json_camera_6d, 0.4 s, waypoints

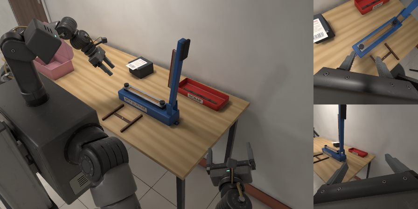R 231 144 830, 17 -58 79, 92 -21 -35, 110. L -236 -180 1337, 62 61 50, -1 64 -77, 60. Base. Camera 1683, -6 -77 -64
{"right": {"position": [0.231, 0.144, 0.830], "rotation": [-0.366, -0.786, -0.498, 0.915, -0.206, -0.346], "gripper": 0.110}, "left": {"position": [-0.236, -0.180, 1.337], "rotation": [0.787, -0.468, -0.401, -0.010, 0.641, -0.768], "gripper": 0.060}, "base": [0.000, 0.000, 0.000]}

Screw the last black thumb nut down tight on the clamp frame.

{"right": {"position": [0.231, 0.144, 0.830], "rotation": [-0.365, -0.787, -0.497, 0.915, -0.206, -0.346], "gripper": 0.110}, "left": {"position": [-0.250, -0.189, 1.324], "rotation": [0.790, -0.466, -0.399, -0.012, 0.638, -0.770], "gripper": 0.060}, "base": [0.000, 0.000, 0.000]}
